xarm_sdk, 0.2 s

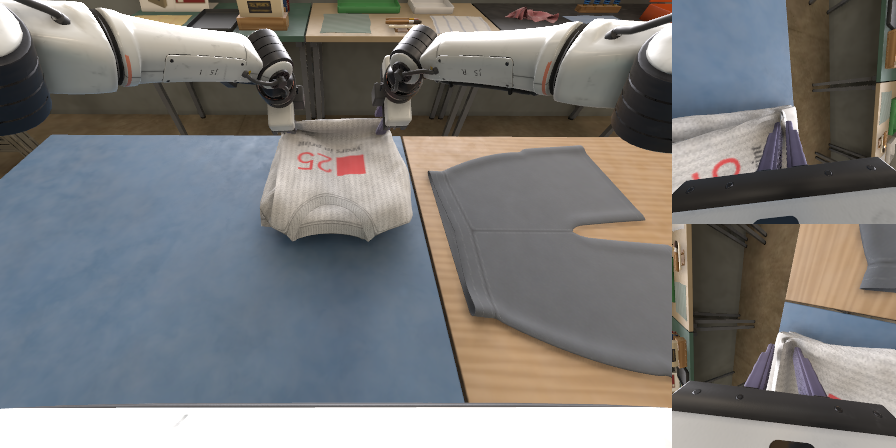R 752 -115 113, 60 3 -80, -80 -5 -60, 35. L 738 113 112, 60 4 -80, 80 5 60, 7. Base. Head 0 53. Camera 144 0 483, 60 0 -80, 0 -100 0
right.set_servo_cartesian([752.4, -115.1, 113.5, -143.0, -0.2, -86.5])
right.set_gripper_position(231)
left.set_servo_cartesian([737.8, 113.4, 112.5, 143.1, -0.1, 93.6])
left.set_gripper_position(50)
base.move(0.0, 0.0, 0.0)
head.move(-0.1, 52.8)

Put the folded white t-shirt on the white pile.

right.set_servo_cartesian([752.6, -115.2, 113.3, -142.9, -0.2, -86.5])
right.set_gripper_position(228)
left.set_servo_cartesian([738.2, 113.5, 112.5, 142.8, -0.1, 93.6])
left.set_gripper_position(229)
